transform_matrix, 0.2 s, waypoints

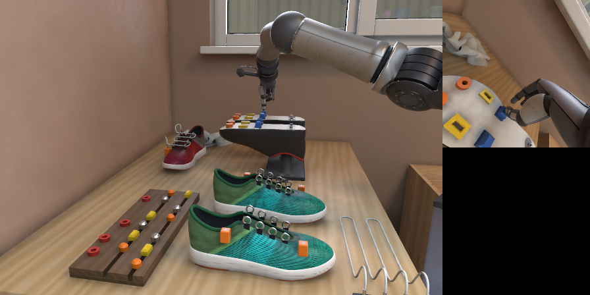R -103 -698 179, 0 0 -100, -81 -58 0, 2, tips 14 29 102, 13 52 104, 5 37 61, -8 34 55. Base. Camera 855 111 382, -66 -70 -27, -73 68 0
matrix: 0.581 -0.814 -0.002 -0.103 -0.814 -0.581 -0.004 -0.698 0.002 0.004 -1.000 0.179; gripper: 0.002; thumb: 0.014 0.029 0.102; index: 0.013 0.052 0.104; middle: 0.005 0.037 0.061; ring: -0.008 0.034 0.055
base: 0.000 0.000 0.000

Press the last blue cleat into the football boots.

matrix: 0.580 -0.815 -0.001 -0.104 -0.815 -0.580 0.000 -0.698 0.000 0.001 -1.000 0.159; gripper: 0.000; thumb: 0.014 0.034 0.101; index: 0.014 0.044 0.102; middle: 0.005 0.036 0.059; ring: -0.008 0.034 0.052
